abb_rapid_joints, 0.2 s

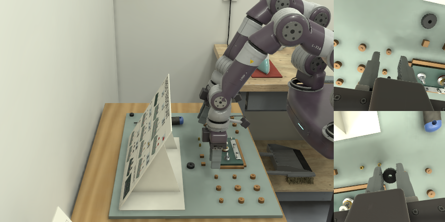R joints -13 5 51 95 -27 10 38, 460 -115 92, 35 0 -94, 1 -100 1, 25. L joints -5 22 31 95 0 31 5, 442 158 79, 1 0 -100, 0 -100 0, 34. Torso joints 699. Base. Camera 604 1219 781, -1 -90 -44, -100 1 0
T_ROB_R: MoveAbsJ [-13.1,5.3,50.6,94.8,-27.0,10.3,38.2], vmax, fine, tool0;
T_ROB_R: g_MoveTo 24.9;
T_ROB_L: MoveAbsJ [-4.7,22.4,31.0,95.2,0.0,30.7,4.9], vmax, fine, tool0;
T_ROB_L: g_MoveTo 34.3;
Set_torso [699.4];
Set_base [0.0,0.0,0.0];

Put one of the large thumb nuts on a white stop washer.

T_ROB_R: MoveAbsJ [-20.5,-3.8,58.8,95.1,-31.9,12.8,50.0], vmax, fine, tool0;
T_ROB_R: g_MoveTo 15.1;
T_ROB_L: MoveAbsJ [-4.7,22.5,31.0,95.0,-0.6,30.6,5.4], vmax, fine, tool0;
Set_base [0.0,-0.1,0.0];
